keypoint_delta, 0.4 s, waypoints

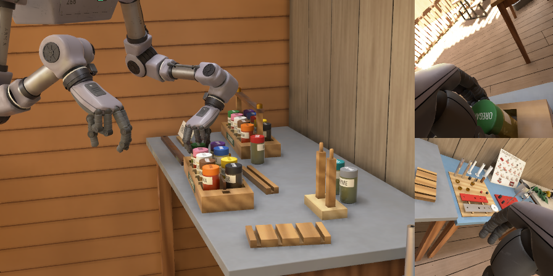R -223 319 1270, 0 100 0, 86 0 -52, 63, tips 14 8 124, 24 85 125, 5 85 126, -11 40 66, -27 38 59. L -44 494 1862, 0 100 0, 78 0 62, 40, tips 15 -17 124, 23 -73 125, 5 -72 125, -12 -43 56, -28 -40 50. Base. Camera 588, -1 24 97, 100 3 0

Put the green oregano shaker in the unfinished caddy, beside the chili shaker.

R500500500496500502504500498t500500500i500500500m500500500r500500500l500500500 L500500500505500505494500496t500504500i500496500m500496500r500500500l500501501 B500500500
